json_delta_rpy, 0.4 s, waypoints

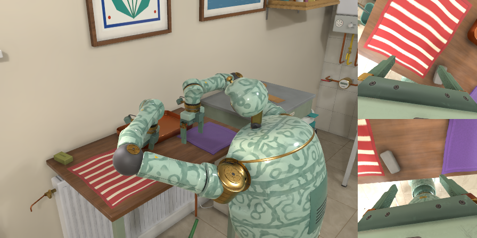R 436 -15 133, 0 0 -100, 0 -100 0, 110. L 517 208 120, 26 4 -97, 17 -99 1, 110. Base. Camera -294 992 789, 57 -71 -42, -79 -62 -2

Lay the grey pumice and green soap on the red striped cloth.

{"right": {"position": {"x": 0.5, "y": -0.4, "z": -0.4}}, "left": {"position": {"x": 0.4, "y": -0.6, "z": -0.3}}, "base": {"forward": 42.5, "left": 111.3, "turn_left": -3.0}}
